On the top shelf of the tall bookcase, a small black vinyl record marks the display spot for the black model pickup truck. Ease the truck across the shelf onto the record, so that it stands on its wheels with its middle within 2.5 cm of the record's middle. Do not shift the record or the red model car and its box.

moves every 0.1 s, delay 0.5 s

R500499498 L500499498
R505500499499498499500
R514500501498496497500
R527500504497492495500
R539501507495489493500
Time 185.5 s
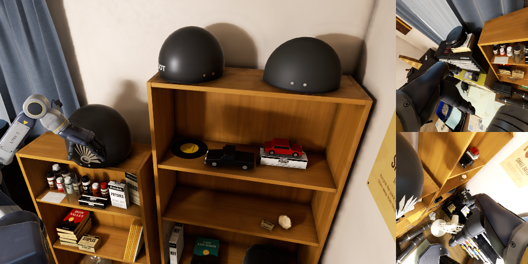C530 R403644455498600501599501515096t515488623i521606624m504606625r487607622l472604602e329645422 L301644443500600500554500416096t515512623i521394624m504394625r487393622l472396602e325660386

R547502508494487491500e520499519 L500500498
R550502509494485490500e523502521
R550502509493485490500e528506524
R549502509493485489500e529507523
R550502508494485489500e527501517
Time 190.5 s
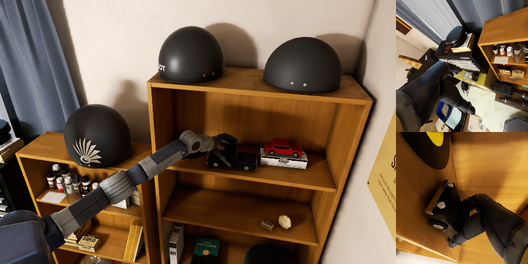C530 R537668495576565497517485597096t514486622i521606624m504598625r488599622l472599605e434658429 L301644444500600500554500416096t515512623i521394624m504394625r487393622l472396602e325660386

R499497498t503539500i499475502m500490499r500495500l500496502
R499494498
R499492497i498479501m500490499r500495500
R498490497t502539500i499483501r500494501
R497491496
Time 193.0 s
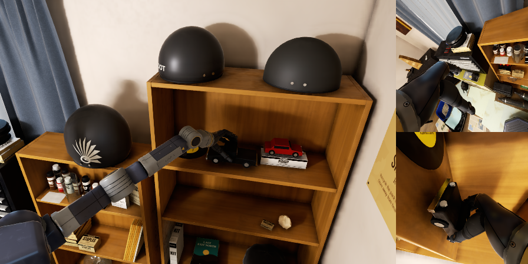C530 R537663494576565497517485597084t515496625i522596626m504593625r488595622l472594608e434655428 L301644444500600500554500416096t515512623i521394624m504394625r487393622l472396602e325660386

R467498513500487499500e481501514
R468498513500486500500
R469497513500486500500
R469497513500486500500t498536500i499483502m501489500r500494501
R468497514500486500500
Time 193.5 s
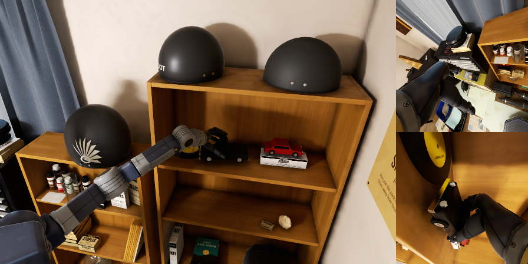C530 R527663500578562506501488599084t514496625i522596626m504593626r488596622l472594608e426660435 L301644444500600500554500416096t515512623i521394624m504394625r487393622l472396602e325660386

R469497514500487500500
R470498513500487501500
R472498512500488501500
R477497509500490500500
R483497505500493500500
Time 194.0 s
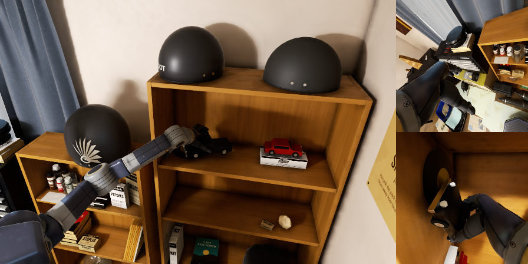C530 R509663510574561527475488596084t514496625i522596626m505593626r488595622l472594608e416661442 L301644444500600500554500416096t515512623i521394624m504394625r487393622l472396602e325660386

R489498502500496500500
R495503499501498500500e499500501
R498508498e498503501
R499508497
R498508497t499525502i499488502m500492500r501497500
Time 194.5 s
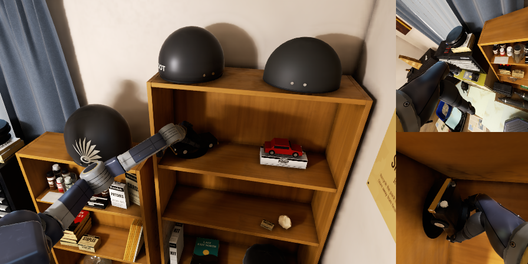C530 R495663519566562542455489588084t514496625i522596626m505593626r488595622l472594608e412660444 L301644444500600500554500416096t515512623i521394624m504394625r487393622l472396602e325660386

Rt500507501i500497501m500498500r500499500
Rt500499500i500501500m500501500r500501500l500501500
R499500498t500498500i500501500m500502500r500502500l500502499
Rt500498500i500501501m500504500r500504500l500504498
Rt500498500m500506500r500506500l500506497
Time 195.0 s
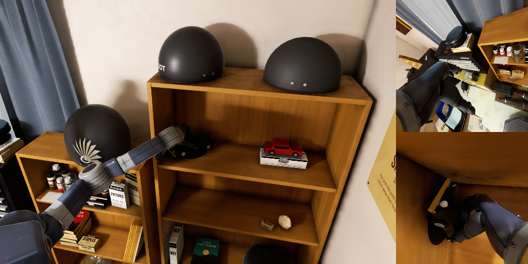C530 R493667520565562544452488587084t514496625i522596626m505593626r488595622l472594608e410661445 L301644444500600500554500416096t515512623i521394624m504394625r487393622l472396602e325660386

Rt501498499i500504499m500510500r500507500l500507497
Rt502498500i499504499r500507500
Rt502498499i499505498l499507497
Rt501499500l499506497
Rm499501499
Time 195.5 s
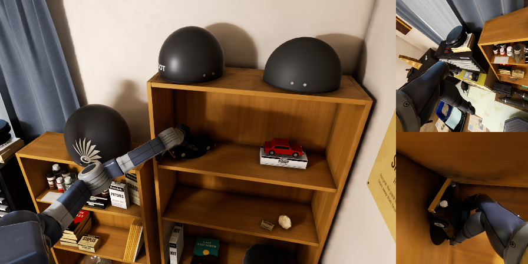C530 R493668519565562544452488587094t514490624i522602625m505597626r488599622l473594607e410662445 L301644443500600500554500416096t515512623i521394624m504394625r487393622l472396602e325660386

hold
hold
hold
R500499497t500502500
hold
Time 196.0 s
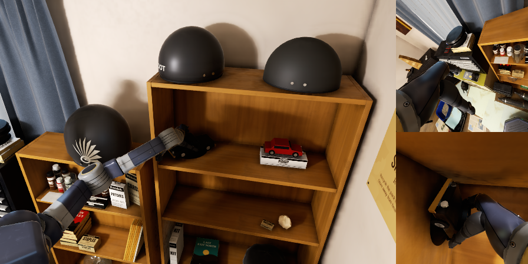C530 R493668519565562544452488587096t515486622i521606624m505606626r488607622l472603603e410662445 L301644444500600500554500416096t515512623i521394624m504394625r487393622l472396602e325660386

R500498496t500502500
R500498495t500499500
hold
hold
hold
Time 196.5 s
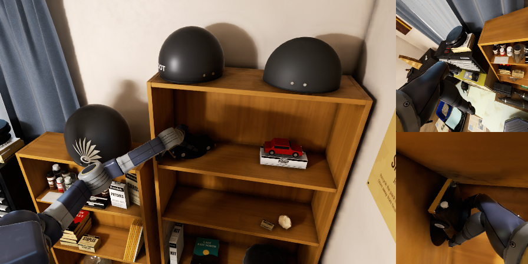C530 R493668519565562544452488587096t515488623i521606624m504606625r488607622l471605602e410662445 L301644444500600500554500416096t515512623i521394624m504394625r487393622l472396602e325660386

hold
Ri500504498
hold
R498493496t500501500
R495485493
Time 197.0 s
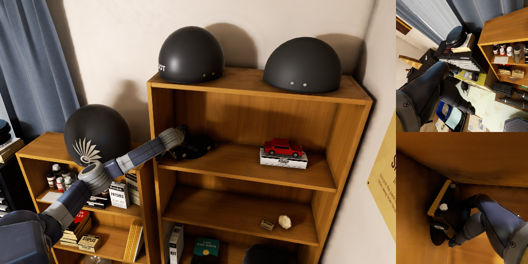C530 R493668519565562544452488587096t515487623i521605625m504606625r488607622l471605602e410662445 L301644443500600500554500416096t515512623i521394624m504394625r487393622l472396602e325660386

R493476491
R491470489i500503499
R493473479500502503500i500502499e500493499
R498480465500504507500e503499498
R502487455500506511500e508502498
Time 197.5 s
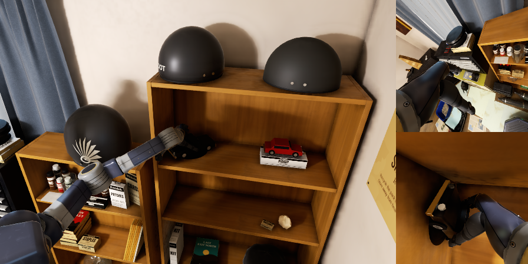C530 R493666518565562544452488587096t515488623i521605624m504606625r488607622l471605602e409662445 L301644444500600500554500416096t515512623i521394624m504394625r487393622l472396602e325660386

R505491450501507513500i500500501
R507494447501507513500
R507496446500508513500e517502493
R506495448500508513500
R506496451500507512500
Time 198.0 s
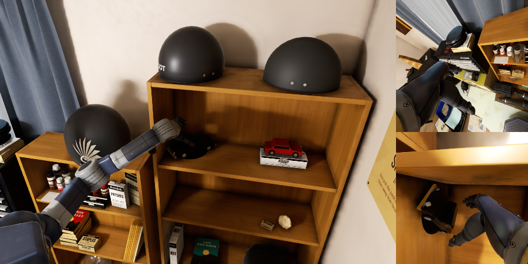C530 R490654507563566542457485589096t515488623i521606624m504606625r488607622l471605602e408658445 L300644444500600500554500416096t515512623i521394624m504394625r487393622l472396602e325660386

R505496457500506511500
R504497464500505509500
R503497473500504507500e512499493
R502498481500503505500e512504494
R501499488
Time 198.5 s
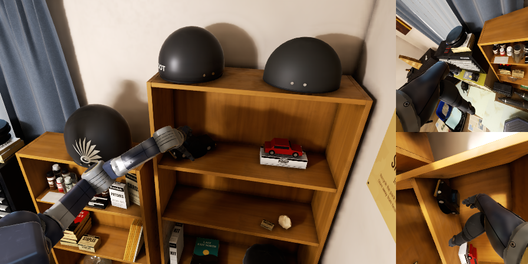C530 R493651479551579535475475594096t515488623i521605625m504606625r488607622l471605602e414658442 L301644443500600500554500416096t515512623i521394624m504394625r487393622l472396602e325660386

hold
hold
hold
hold
hold
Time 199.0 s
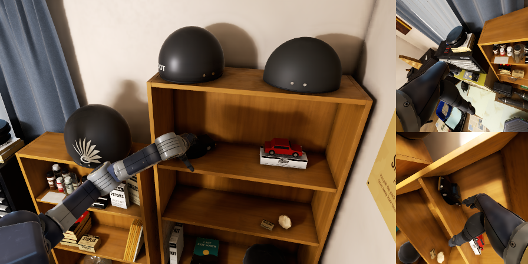C530 R494651464542585531485472595096t515488623i521605625m504606625r488607622l471605602e421657438 L301644443500600500554500416096t515512623i521394624m504394625r487393622l472396602e325660386

R500499498
hold
hold
hold
hold
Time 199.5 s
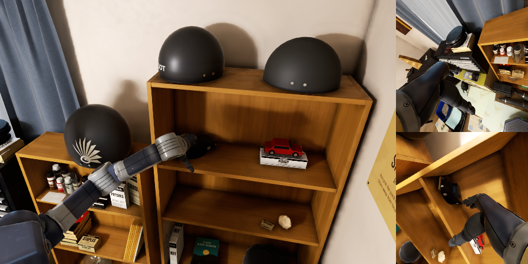C530 R494651464542585531485473595096t515488623i521605625m504606625r488607622l471605602e422657438 L301644444500600500554500416096t515512623i521394624m504394625r487393622l472396602e325660386

hold
hold
hold
hold
hold
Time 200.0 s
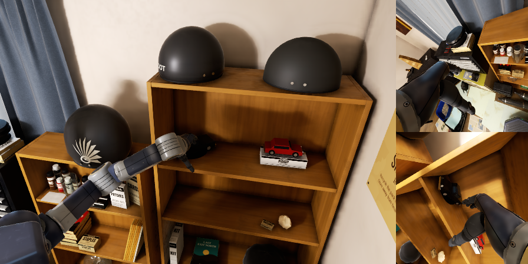C530 R495651464542585531485473595096t515488623i521605625m504606625r488607622l471605602e422657438 L301644443500600500554500416096t515512623i521394624m504394625r487393622l472396602e325660386

hold
hold
hold
hold
hold
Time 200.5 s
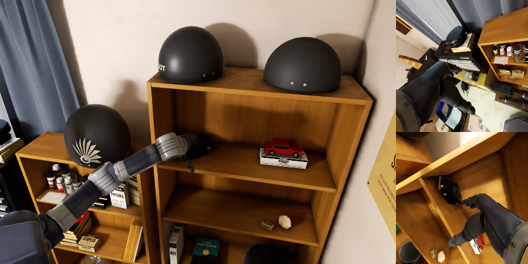C530 R494651464542585531485472595096t515488623i521605625m504606625r488607622l471605602e422657438 L301644443500600500554500416096t515512623i521394624m504394625r487393622l472396602e325660386

hold
hold
hold
hold
hold
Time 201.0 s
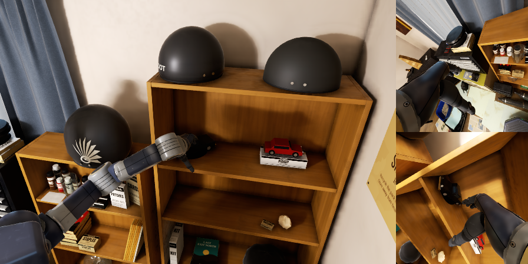C530 R494651464542585531485473595096t515488623i521605625m504606625r488607622l471605602e422657438 L301644443500600500554500416096t515512623i521394624m504394625r487393622l472396602e325660386

hold
hold
hold
hold
hold
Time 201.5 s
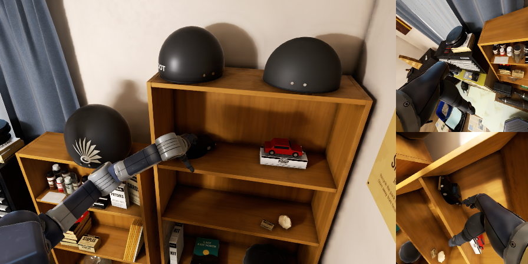C530 R494651464542585531485473595096t515488623i521605625m504606625r488607622l471605602e422657438 L301644443500600500554500416096t515512623i521394624m504394625r487393622l472396602e325660386

hold
hold
hold
hold
hold
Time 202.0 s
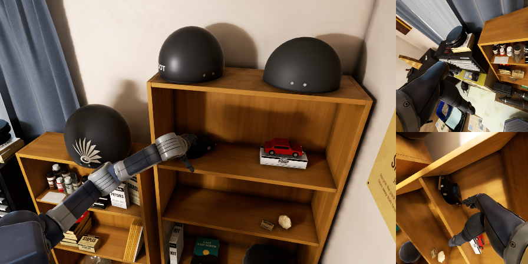C530 R494651464542585531485472595096t515488623i521605625m504606625r488607622l471605602e422657438 L301644443500600500554500416096t515512623i521394624m504394625r487393622l472396602e325660386

hold
hold
hold
hold
hold
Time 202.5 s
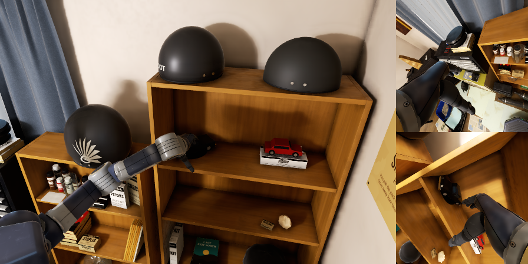C530 R494651464542585531485473595096t515488623i521605625m504606625r488607622l471605602e422657438 L301644443500600500554500416096t515512623i521394624m504394625r487393622l472396602e325660386

hold
hold
hold
hold
hold
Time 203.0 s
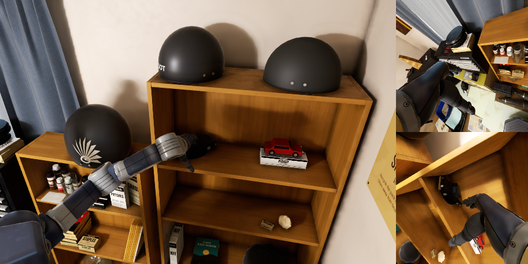C530 R494651464542585531485473595096t515488623i521605625m504606625r488607622l471605602e422657438 L301644443500600500554500416096t515512623i521394624m504394625r487393622l472396602e325660386

hold
hold
hold
hold
hold
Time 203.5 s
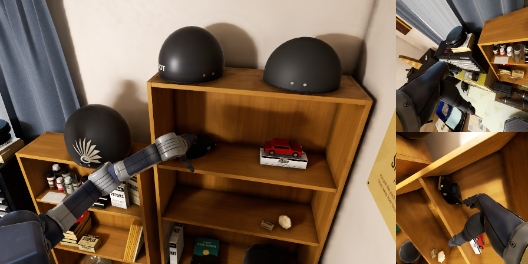C530 R494651464542585531485472595096t515488623i521605625m504606625r488607622l471605602e422657438 L301644443500600500554500416096t515512623i521394624m504394625r487393622l472396602e325660386

hold
hold
hold
hold
hold
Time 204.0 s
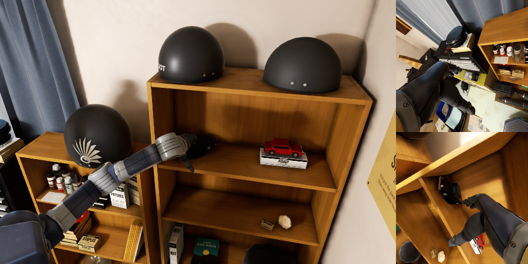C530 R494651464542585531485473595096t515488623i521605625m504606625r488607622l471605602e422657438 L301644443500600500554500416096t515512623i521394624m504394625r487393622l472396602e325660386

hold
hold
hold
hold
hold
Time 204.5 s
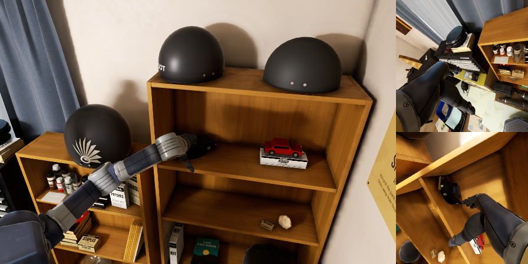C530 R494651464542585531485473595096t515488623i521605625m504606625r488607622l471605602e422657438 L301644443500600500554500416096t515512623i521394624m504394625r487393622l472396602e325660386

hold
hold
hold
hold
hold
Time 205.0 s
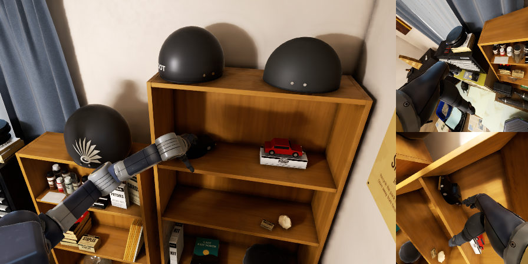C530 R494651464542585531485473595096t515488623i521605625m504606625r488607622l471605602e422657438 L301644443500600500554500416096t515512623i521394624m504394625r487393622l472396602e325660386

hold
hold
hold
hold
hold
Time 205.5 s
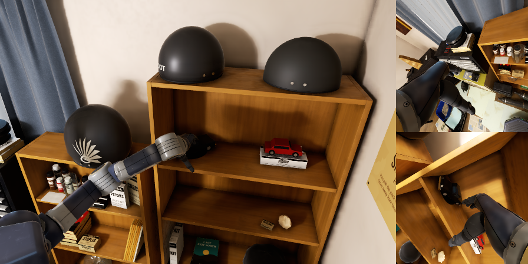C530 R494651464542585531485472595096t515488623i521605625m504606625r488607622l471605602e422657438 L301644443500600500554500416096t515512623i521394624m504394625r487393622l472396602e325660386

hold
hold
hold
hold
hold
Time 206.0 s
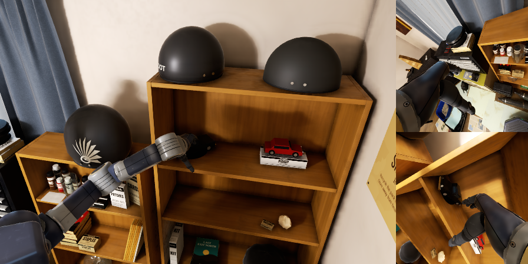C530 R494651464542585531485473595096t515488623i521605625m504606625r488607622l471605602e422657438 L301644443500600500554500416096t515512623i521394624m504394625r487393622l472396602e325660386

done
